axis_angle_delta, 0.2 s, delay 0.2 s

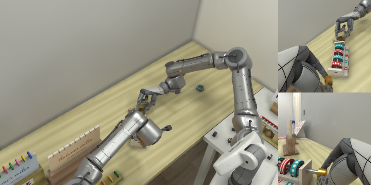R 611 -278 53, -1 70 -71, 80 43 42, 8, tips 16 33 134, 17 66 136, 7 49 68, -11 46 60. L 472 -66 138, -10 -11 -99, -91 41 4, 10, tips 15 -31 134, 17 -67 135, 7 -48 68, -11 -46 60. Base. Camera 68 688 1321, 35 -60 -72, -82 -56 7

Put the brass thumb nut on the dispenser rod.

right position: 0.0 0.0 0.0; rotation: 0.78 0.44 0.45 0.1; gripper: 0.0; thumb: 0.2 4.0 -1.9; index: 0.9 -4.4 -2.6; middle: 0.0 0.0 0.0; ring: 0.0 -0.1 0.1
left position: 0.5 0.1 0.2; rotation: -0.34 0.63 0.70 32.6; gripper: 0.0; thumb: 0.1 -1.8 -0.5; index: 0.2 1.6 -0.5; middle: 0.0 0.0 0.0; ring: 0.0 0.1 0.0
base: 0.0 0.0 0.0
